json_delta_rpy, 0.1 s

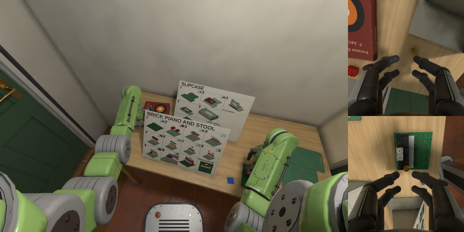R 337 -388 122, 0 -2 -100, -94 34 -1, 25, tips 19 -21 146, 18 20 147, -18 20 146, -18 -20 146. L 603 204 80, 0 0 -100, -100 -3 0, 29, tips 19 23 147, 18 -22 146, -18 -22 146, -18 22 146. Base. Head 0 55. Camera 104 0 865, 57 0 -82, 0 -100 0

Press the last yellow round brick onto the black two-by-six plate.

{"left": {"position": {"x": -0.6, "y": -0.5, "z": -8.2}, "rotation": {"roll": 0.0, "pitch": -0.2, "yaw": 0.0}}}
